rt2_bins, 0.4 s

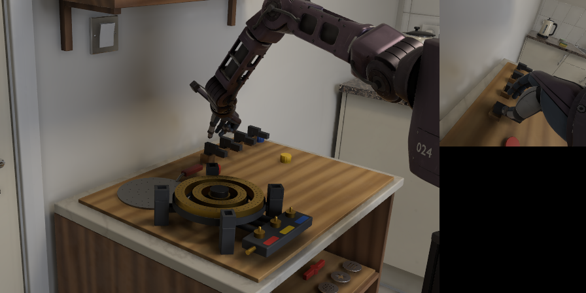R 135 -734 102, 17 -39 -91, -91 -42 1, 24, tips 13 21 104, 20 58 105, 5 58 105, -8 34 56, -18 33 50. Base. Camera 846 595 613, -45 -82 -34, -88 46 5

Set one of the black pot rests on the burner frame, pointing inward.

0 129 129 107 129 126 128 184 128 130 128 128 126 128 128 126 128 128 128 128 128 128 128 128 128 128
